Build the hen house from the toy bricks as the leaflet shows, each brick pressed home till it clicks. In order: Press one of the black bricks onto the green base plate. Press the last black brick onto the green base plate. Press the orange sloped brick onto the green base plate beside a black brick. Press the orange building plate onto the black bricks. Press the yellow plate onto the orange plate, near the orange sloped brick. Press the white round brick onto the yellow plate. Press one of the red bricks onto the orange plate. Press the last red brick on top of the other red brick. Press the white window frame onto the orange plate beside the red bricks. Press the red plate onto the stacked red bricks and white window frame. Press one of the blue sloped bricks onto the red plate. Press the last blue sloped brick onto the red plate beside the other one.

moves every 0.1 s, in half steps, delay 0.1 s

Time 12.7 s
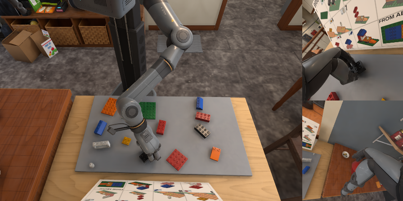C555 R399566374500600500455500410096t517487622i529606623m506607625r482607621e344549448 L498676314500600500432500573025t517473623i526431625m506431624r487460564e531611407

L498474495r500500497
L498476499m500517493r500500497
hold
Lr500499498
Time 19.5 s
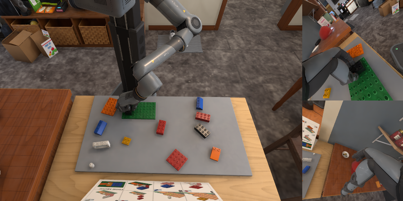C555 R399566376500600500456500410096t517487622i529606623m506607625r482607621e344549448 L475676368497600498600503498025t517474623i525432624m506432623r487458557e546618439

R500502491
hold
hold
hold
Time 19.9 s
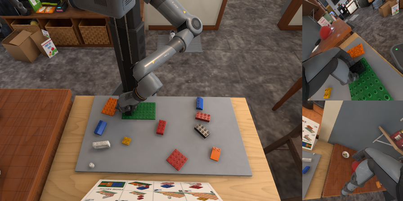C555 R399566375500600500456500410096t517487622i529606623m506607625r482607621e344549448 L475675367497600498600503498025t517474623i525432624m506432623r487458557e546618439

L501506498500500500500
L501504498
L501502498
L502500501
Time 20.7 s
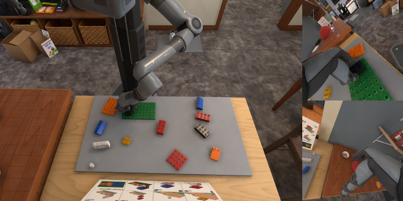C555 R398566374500600500455500410096t517487622i529606623m506607625r482607621e344549448 L475675367497600498600503498027t517474623i526431624m506431624r487458557e547618439

Lt500502500i500499500m500499500
Lt500502500i500498500m500498500
hold
L502494501t500506500i500495500m500495500r500501502
L500478500r500501505
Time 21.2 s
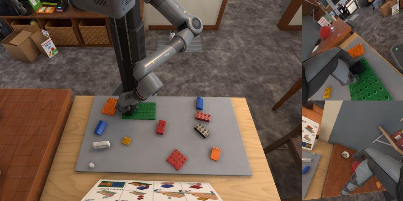C555 R399566374500600500455500410096t517487622i529606623m506607625r482607621e344549448 L475675367497600498600503498033t517478623i526428624m506428624r487458557e547618439

L504464497500498500500r500502506
L520456492500494500500m500499500r500501506
L548460483501488498500m500500501r500501505
L582476473503480499500m500500501r500500503
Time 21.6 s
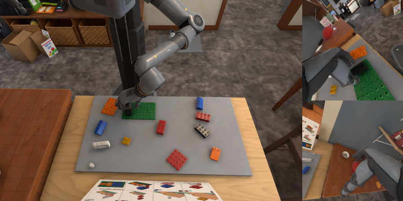C555 R399566374500600500456500410096t517487622i529606623m506607625r482607621e344549448 L478667366497600498600503501042t517483623i526424624m506424624r487460564e549615440

L607492463502474501500
L618500459500470500500
L618500459501470498500
L618500459502470496500
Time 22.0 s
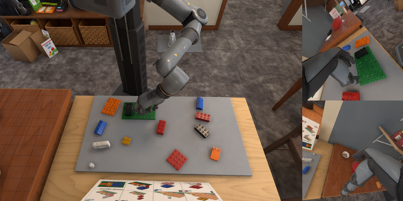C555 R399566374500600500456500410096t517487622i529606623m506607625r482607621e344549448 L501665359497600498598503520042t517483623i526424624m506424625r487460566e552612445

L618502459501472498500
L619502460501470498500
L618502459501470498500
L618500459501470498500
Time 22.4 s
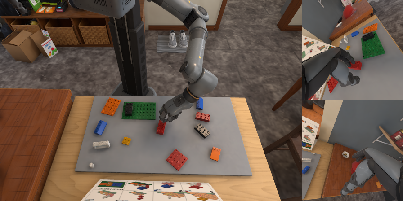C555 R399566374500600500455500410096t517487622i529606623m506607625r482607621e344549448 L526665350498600499591502541042t517483623i526424624m506424625r487460566e553611446

L618502459501472498500
L610504462500472496500
L596510467500476496500
L567518477499484497500
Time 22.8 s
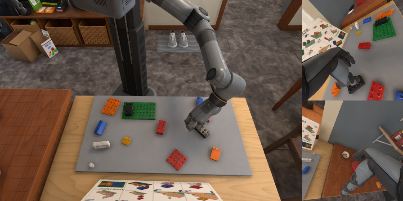C555 R399566374500600500455500410096t517487622i529606623m506607625r482607621e344549448 L551666342499600500580501560042t517483623i526424624m506424625r487460566e553609441

L537522487501490498500
L513518495
L501510498
R499500502
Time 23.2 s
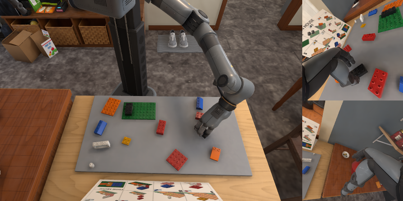C555 R399566374500600500455500410096t517487622i529606623m506607625r482607621e344549448 L558670340499600500576500564042t517483623i526424624m506424625r487460566e551609436

L499502502
hold
L500500500
hold
hold
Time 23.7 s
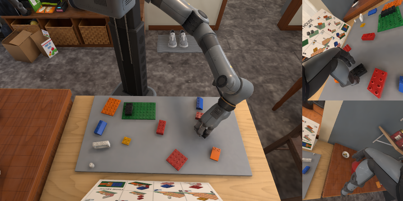C555 R399566374500600500455500410096t517487622i529606623m506607625r482607621e344549448 L558671340500600500576500564042t517483623i526424624m506424625r487460566e551610436

L498510499497500501500
L498518499
L498524499
L500524500500502500500
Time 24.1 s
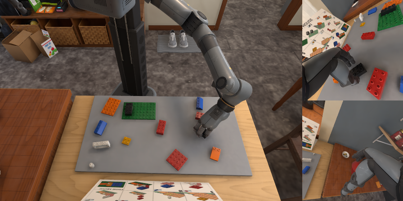C555 R399566374500600500455500410096t517487622i529606623m506607625r482607621e344549448 L558673340499600499576501564042t517483623i526424624m506424625r487460566e551610436

L500516500
L500508500
hold
L499500502
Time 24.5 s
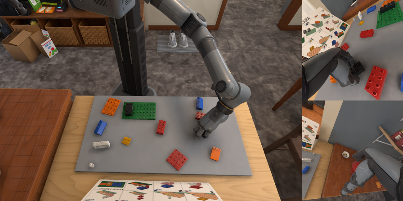C555 R399566374500600500455500410096t517487622i529606623m506607625r482607621e344549448 L558676340499600499577501564042t517483623i526424624m506424625r487460566e549612435

hold
hold
Lt500498501i500502501m500503500
Lt500492501i499507501m500509500
Lt500488500i499511500m500512500
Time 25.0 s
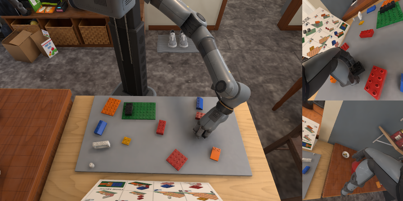C555 R399566374500600500455500410096t517487622i529606623m506607625r482607621e344549448 L558676340499600499577501564040t517482624i526425625m506426625r487460566e549612435

Lt500496499i500503499m500502499
Lt501485496i499507498m500506497r500500499
Lt503472491i499512497m500512495r500500497
Lt504465487i499518495m500517494
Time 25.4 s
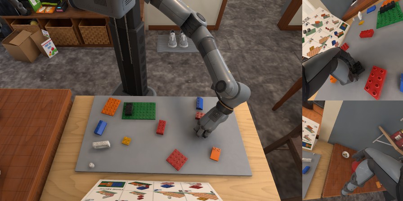C555 R399566374500600500455500410096t517487622i529606623m506607625r482607621e344549448 L558676340499600499577501564027t516475623i526431624m506432624r487460566e549612435

L500494500t504467487m500517493r500500497
L498486499t504466487i498519494m500518493r500500497
L500476500e510486507
L500472500r500500497
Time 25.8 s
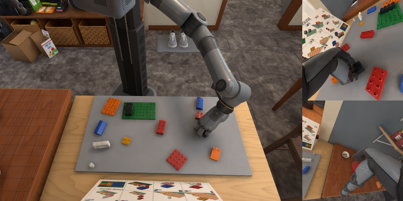C555 R399566374500600500455500410096t517487622i529606623m506607625r482607621e344549448 L558674340499600499577501564025t516474623i525432625m506432624r487460562e550611435

L500482500
Lt506467487i499517495r500499497
hold
hold
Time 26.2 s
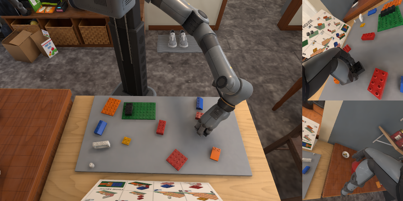C555 R399566374500600500455500410096t517487622i529606623m506607625r482607621e344549448 L558671340499600499577501564025t516474623i525432625m506432624r487459558e551609436

L488496505500502500500t504468488m500516494r500499499
L473494514500508500500
L450490525500516500500
L427486531500522500500
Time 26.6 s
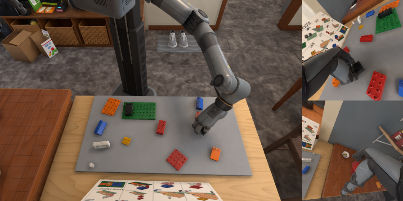C555 R399566374500600500455500410096t517487622i529606623m506607625r482607621e344549448 L554671341500600499580501561025t516474623i525432625m506432624r487458557e552610437

L410484539500528500500
L401482543501530503500t505469489i499516495r500499499
L398482546501532503500e506498525
L395484547502532501500t504470489e506494519
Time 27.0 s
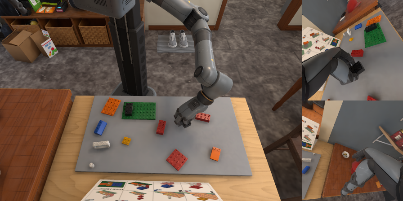C555 R399566374500600500455500410096t517487622i529606623m506607625r482607621e344549448 L535667349499600499590501543025t516474623i525432625m506432624r486457557e553610445

L396490545502532501500
L394496544501532503500
L394500544501534503500
L396506545502532501500
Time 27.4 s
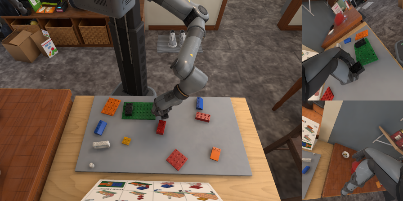C555 R399566374500600500455500410096t517487622i529606623m506607625r482607621e344549448 L512665359499600500598501520025t516474623i525432625m506432624r486457556e554610447

L407512541502530501500
L421516535499526502500
L446522525499516502500
L472524513501508503500
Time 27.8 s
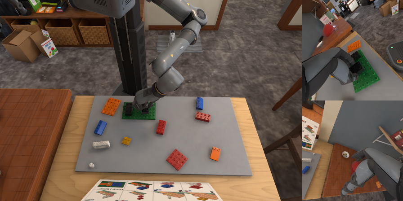C555 R399566374500600500455500410096t517487622i529606623m506607625r482607621e344549448 L493668367499600500600501500025t516474623i525432625m506432624r486457556e552612445

L490518506
L497510501500502500500
L500506500
hold
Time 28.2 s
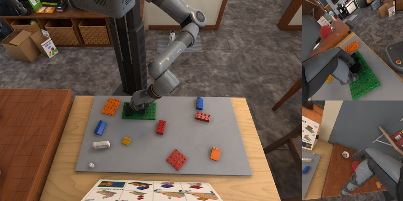C555 R399566374500600500455500410096t517487622i529606623m506607625r482607621e344549448 L491672368499600500600501497025t516474623i525432625m506432624r486457556e551614444

hold
hold
L501504498499502502500
L501508498498504504500
L500510500
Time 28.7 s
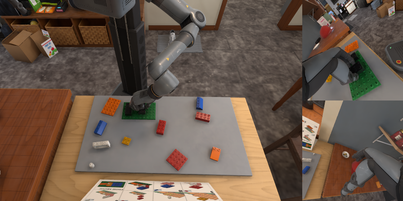C555 R399566374500600500455500410096t517487622i529606623m506607625r482607621e344549448 L491672368498600500600502497025t516474623i525432625m506432624r486457556e550614444

L499510502
L500508500
L500506500
hold
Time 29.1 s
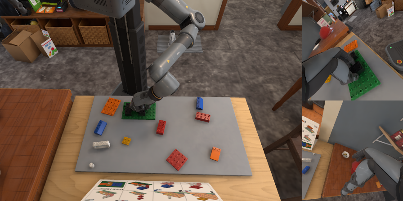C555 R399566374500600500455500410096t517487622i529606623m506607625r482607621e344549448 L491674368497600500600503495025t516474623i525432625m506432624r486457556e550615444

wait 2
L500500500
L500498500
L500498500
L500498500500502500500
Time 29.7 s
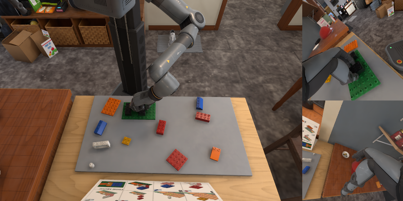C555 R399566374500600500455500410096t517487622i529606623m506607625r482607621e344549448 L491674368497600500600503495025t516474623i525432625m506432624r486457556e550615444

L500502500
L500506500
hold
hold
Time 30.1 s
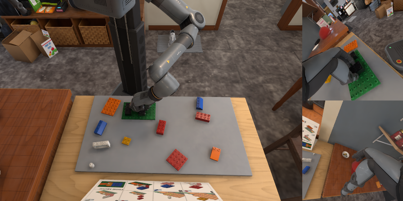C555 R399566374500600500455500410096t517487622i529606623m506607625r482607621e344549448 L491674368497600499600503494025t516474623i525432625m506432624r486457556e550615444

hold
L500500500
L500498500
L500498500
hold
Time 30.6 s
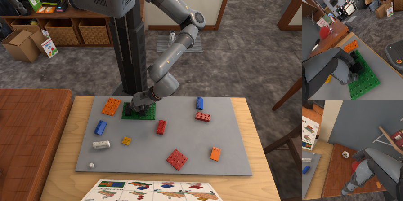C555 R399566374500600500455500410096t517487622i529606623m506607625r482607621e344549448 L491674368497600500600503494025t516474623i525432625m506432624r486457556e550615444

L499502502
L499506502
hold
hold
hold
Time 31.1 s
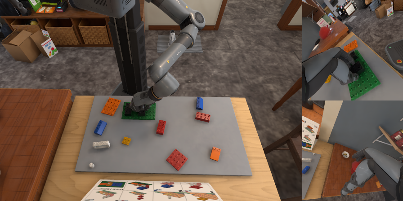C555 R399566374500600500455500410096t517487622i529606623m506607625r482607621e344549448 L491674368497600499600503494025t516474623i525432625m506432624r486457556e550615444

L499500502
L499498502
L500498500
hold
L500502500
L500506500
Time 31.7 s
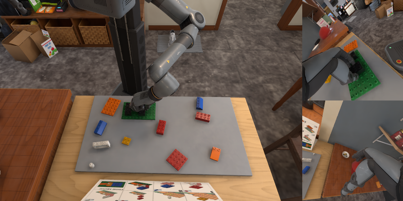C555 R399566374500600500455500410096t517487622i529606623m506607625r482607621e344549448 L491674368497600500600503494025t516474623i525432625m506432624r486457556e550615444

hold
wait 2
L500500500
L500498500
hold
